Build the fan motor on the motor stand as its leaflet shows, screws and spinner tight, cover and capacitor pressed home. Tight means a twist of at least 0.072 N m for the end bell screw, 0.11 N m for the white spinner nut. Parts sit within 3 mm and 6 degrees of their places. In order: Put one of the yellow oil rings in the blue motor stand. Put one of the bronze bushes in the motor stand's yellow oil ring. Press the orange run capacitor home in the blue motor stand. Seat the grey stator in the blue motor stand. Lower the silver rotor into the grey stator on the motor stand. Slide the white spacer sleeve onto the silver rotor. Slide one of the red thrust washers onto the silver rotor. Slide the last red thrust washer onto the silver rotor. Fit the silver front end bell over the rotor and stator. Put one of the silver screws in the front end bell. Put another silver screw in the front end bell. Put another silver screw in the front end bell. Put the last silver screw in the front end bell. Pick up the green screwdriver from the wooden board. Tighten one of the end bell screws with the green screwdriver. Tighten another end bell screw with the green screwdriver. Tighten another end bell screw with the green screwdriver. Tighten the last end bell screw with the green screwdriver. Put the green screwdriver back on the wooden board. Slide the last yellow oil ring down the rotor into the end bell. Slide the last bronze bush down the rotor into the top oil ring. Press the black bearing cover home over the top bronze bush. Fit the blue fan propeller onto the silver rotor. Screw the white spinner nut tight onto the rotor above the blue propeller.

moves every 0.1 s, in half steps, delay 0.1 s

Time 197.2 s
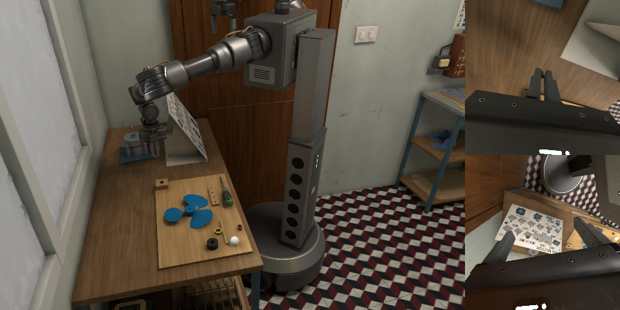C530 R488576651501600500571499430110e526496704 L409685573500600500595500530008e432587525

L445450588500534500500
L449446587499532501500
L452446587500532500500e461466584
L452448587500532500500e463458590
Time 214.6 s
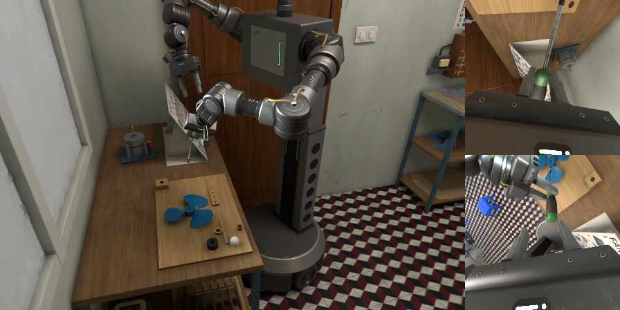C530 R459613556526589463406532511052e430525639 L458647540460571557409468475026e542600477

R468526494478454515500 L478496512537460475500
R469524493478454515500 L483498510535464476500
R472524493477456516500 L485498508528470480500
R471524494477456516500 L488498505522478485500
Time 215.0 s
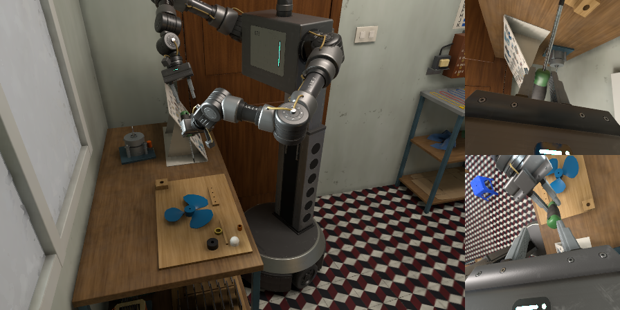C530 R453618555530586459405521476052e426531642 L454646542456564563415492448026e543606479

R471524494478458517500e481534512 L493498504515486489500
R471522494479462516500
R475520496481466515500
R482514498485474511500
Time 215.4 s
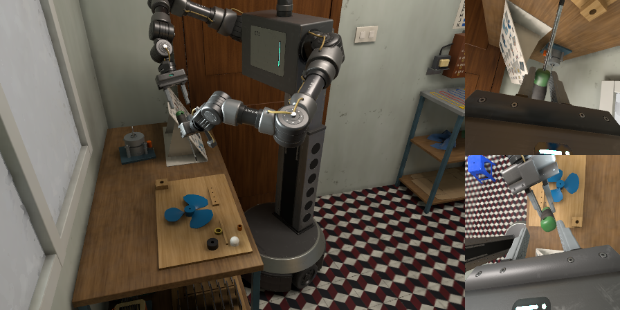C530 R447623554532583455414506449052e423537643 L453646543455562564418500442026e543608479

R490508498488484508500
R496504498496492504500
R500502500499496501500
R500500500
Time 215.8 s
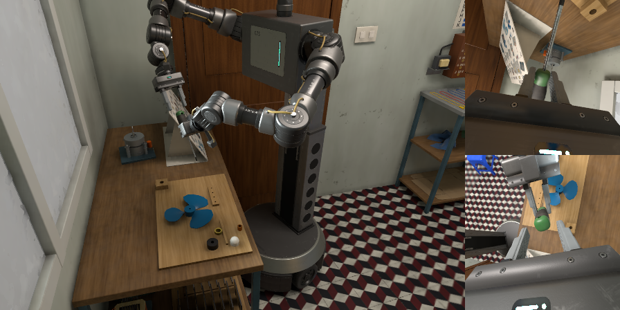C530 R445624553533582454419500442052e422538644 L453646543455562564418500442026e543608479

hold
hold
R508516490501502501500
R515532481503502503500
R520542474
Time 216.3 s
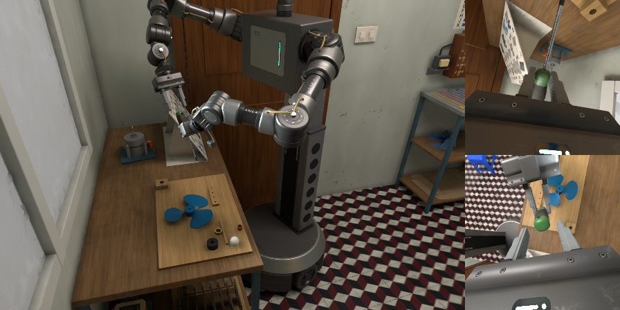C530 R447627552532583454418500442052e422540641 L453646543455562564418500442026e543608479

R518542473
R518544475501500501500
R518542478
R515538481
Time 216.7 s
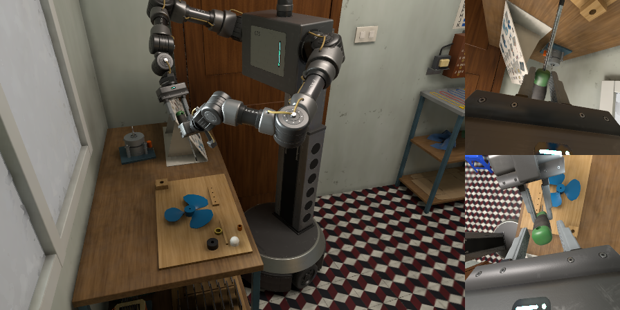C530 R450635547532583455418500442052e423546633 L453646543455562564418500442026e543608479

R512532484
R506518489
hold
hold
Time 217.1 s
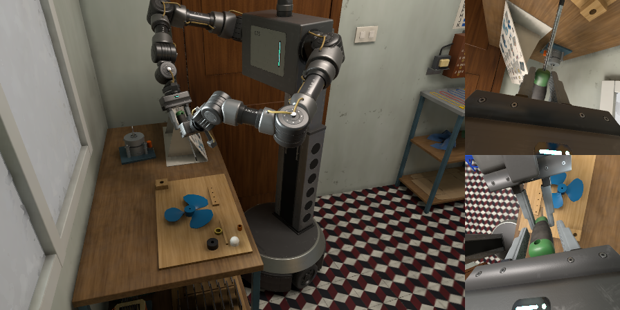C530 R452640544532584455418500442052e423549630 L453646543455562564418500442026e543608479

hold
hold
R500500500500500500468
R500500500
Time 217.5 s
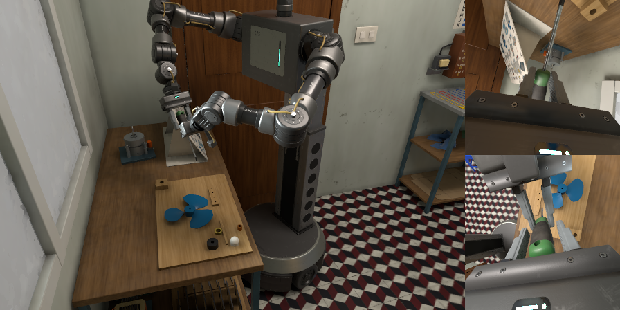C530 R452640544531583455418500442052e423549630 L453646543455562564418500442026e543608479

hold
hold
hold
hold
hold
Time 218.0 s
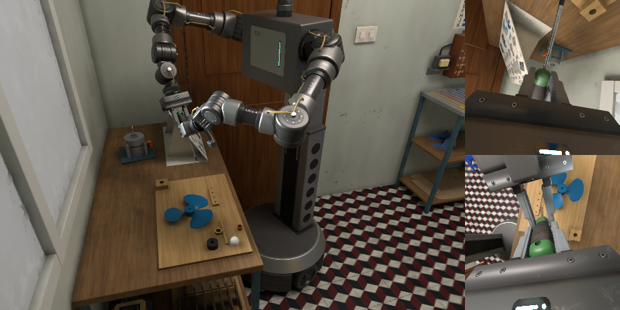C530 R452640544532583455418500442033e423549630 L453646543455562564418500442026e543608479

hold
L501500501500500500514
hold
hold
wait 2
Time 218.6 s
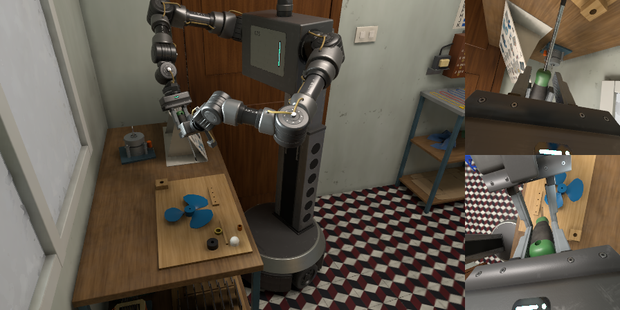C530 R452640544531584455418500442033e423549630 L453646543455562564418500442040e543608479

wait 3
L506488489
L517476477
L530460459
R500496503 L538450447
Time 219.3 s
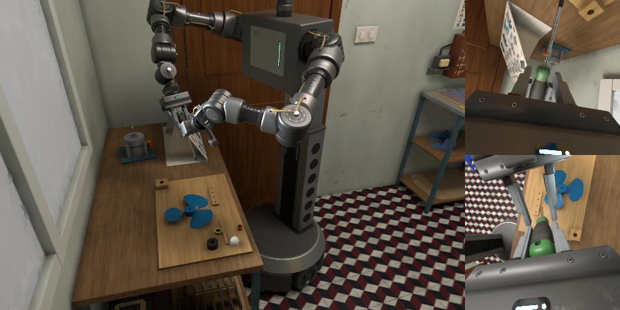C530 R452640544532583455418500442033e423549630 L457641537455562564418500442040e546605476

R490488512503500503500 L543442440
R475476526507498505500e496484522 L542442443
R458464540511496509500e499470528 L538448449
R447458551515496513500 L530458459
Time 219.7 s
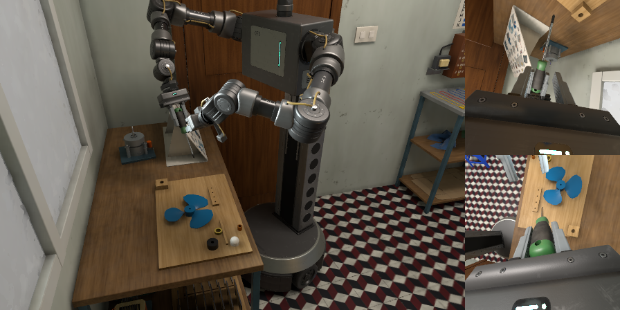C530 R447636549529586459419499441033e422546634 L464631527454562564419500442040e555598470

R441458554519496518500 L521468470
R441462554523494520500e515452511 L517478480
R442468550527494521500e520458495 L510490488
R442476550529494523500 Le504490496
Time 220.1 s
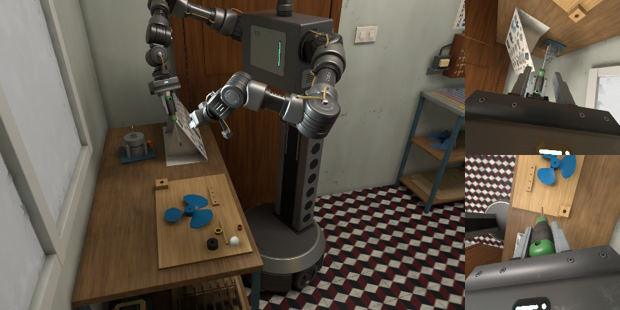C530 R435629559519594473421498438033e425536636 L468626522455562564418500442040e559595468

R442486550529494523500e522470477
R441496551527494521500e514486479
R439504555523494517500e500504492
R435508559518494514500e488516508
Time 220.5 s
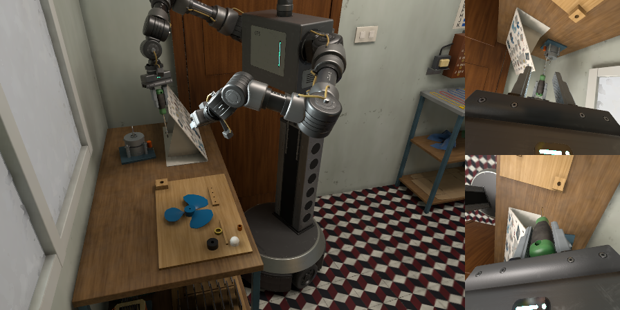C530 R424627570506599491424499434033e428532633 L468626522455562564418500442040e560593468

R430514566515494511500e480524526
R429518570511492509500e476528536
R426522576507494505500e474530545 L499498501
R426522576504494502500e476526551
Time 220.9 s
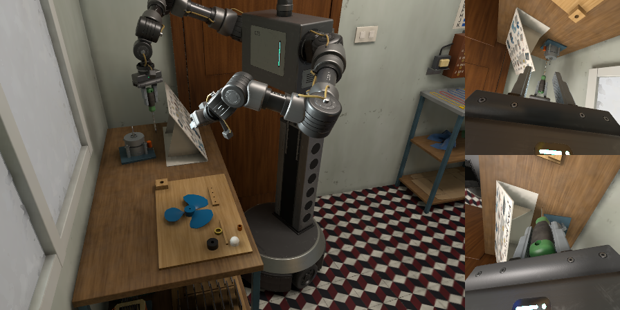C530 R409631583501600499428500431033e423538640 L468626522455562564418500442040e559593468

R432522570501494501500e476532551
R440520562e479530549
R455514546501496501500
R470508533
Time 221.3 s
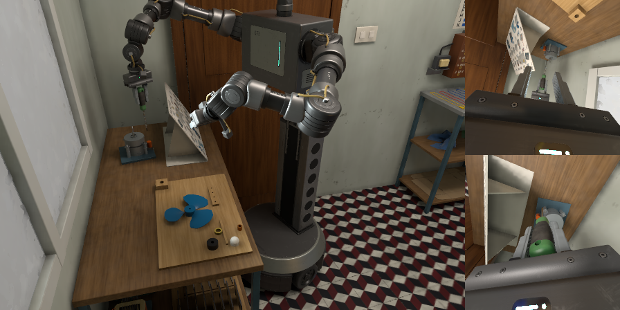C530 R397635596500600500430500429033e419543650 L467626522455562564418500442040e559593468

R487504515
hold
hold
hold
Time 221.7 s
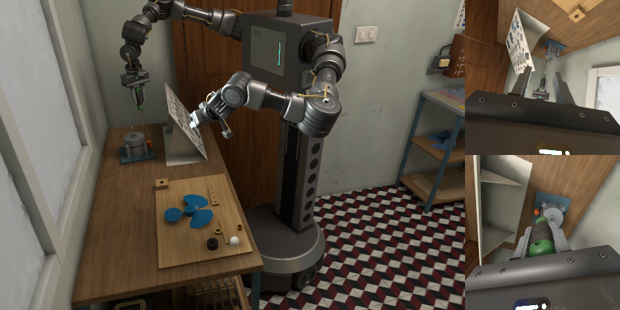C530 R395635598500600500430500428033e419543651 L468626522455562564418500442040e559593468

hold
R497512503
R494524503
R491536505
R491536505
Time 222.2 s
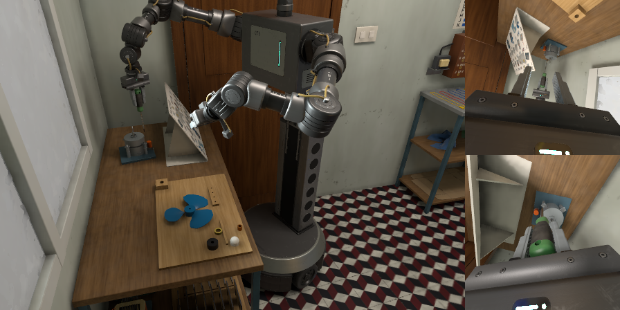C530 R394639598500600500430500428033e418546650 L468626522455562564418500442040e559593468

R491538505e491532505
R491534505e490538507
R494528505
R497520503
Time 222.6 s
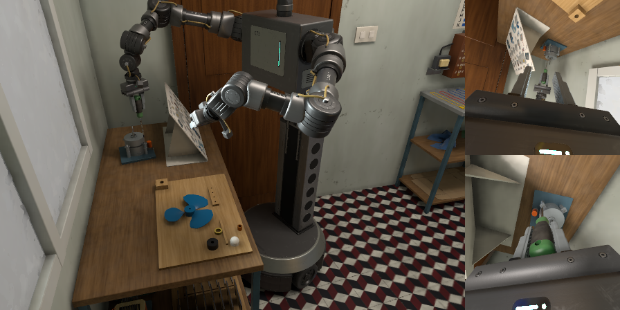C530 R392647600500600500430500428033e417553651 L468626522455562564418500442040e559593468

R500514500
R501510499
R500506500
hold
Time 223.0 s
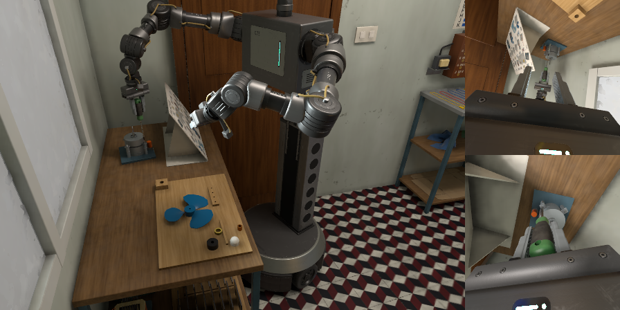C530 R392649600500600500430500428033e416554650 L468626522455562564418500442040e559593468

hold
hold
R501504499500474500500
R501510499500452500500
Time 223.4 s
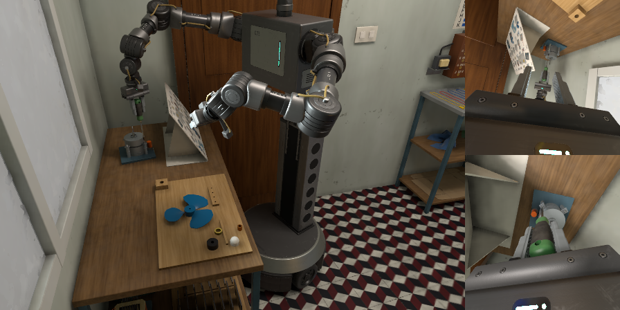C530 R392650600500600500439500421033e416554650 L468626522455562564418500442040e559593468

R503512500500460500500
R501508501
R500506500
R499506501500508500500
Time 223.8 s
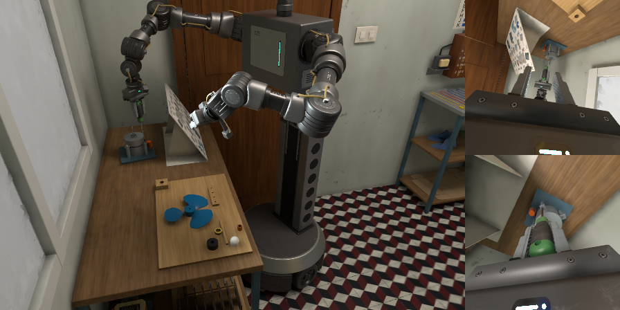C530 R392652600500600500449500414033e416554650 L468626522455562564418500442040e559593468

R500508500500550500500
R500510500500596500500
R500510500500622500500
R499510501497628500500
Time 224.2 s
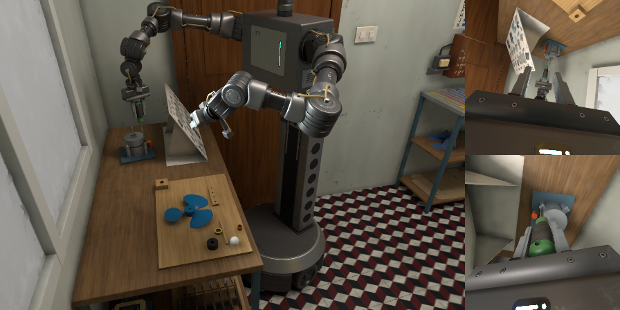C530 R392652599500600501412500453033e416558650 L468626522455562564418500442040e559593468

R499510501497628500500
R499510501499628499500
R499510501500630500500e499512501
R499510501500630500500e498508504
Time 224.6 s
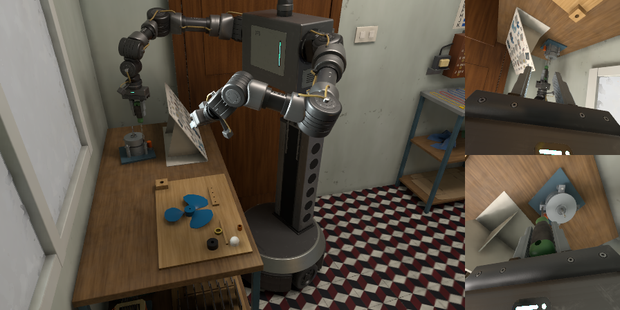C530 R392652600500600500408500539033e415562652 L468626522455562564418500442040e559593468

R499510501500628500500e500500503
R499510501500628500500e500502500
R499510501500628500500e500502500
R500510503500630500500e498508504
